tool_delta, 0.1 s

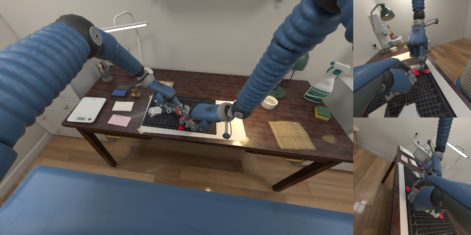R 125 689 499, -2 99 13, -83 -9 55, 0, tips 56 124 151, 50 176 194, 9 64 103, -19 60 95. L -56 686 619, 8 96 -28, -100 9 1, 0, tips 56 -124 151, 50 -175 194, 9 -65 103, -18 -60 95. Camera 703, 0 76 65, 100 0 0

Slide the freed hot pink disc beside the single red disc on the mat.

R499501502t500500500i500500500m500500500r500500500 L500500502500500500500t500500500i500501500m500500500r500500500
